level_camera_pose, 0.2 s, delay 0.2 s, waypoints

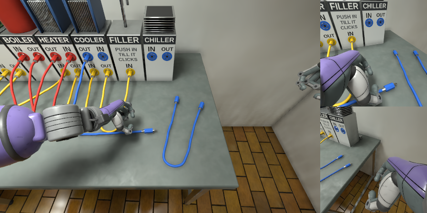R 403 309 282, -42 87 -26, -17 20 96, 16, tips 17 25 107, 17 68 108, 6 43 74, -10 40 66. L -90 440 275, 53 85 -2, -1 -2 -100, 16, tips 17 -25 107, 17 -68 108, 6 -43 74, -10 -40 66. Base. Head 0 52. Camera 500, 0 79 62, 100 0 0
R601577320458587474483520596016t500500500i500500500m500500500r500500500 L477610319553585498499498400016t500500500i500500500m500500500r500500500 B500500500 E500500

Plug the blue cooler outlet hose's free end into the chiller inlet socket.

R601577320458587474483521596015t499501500 L480617317553584498499499400017r500500499 E501500
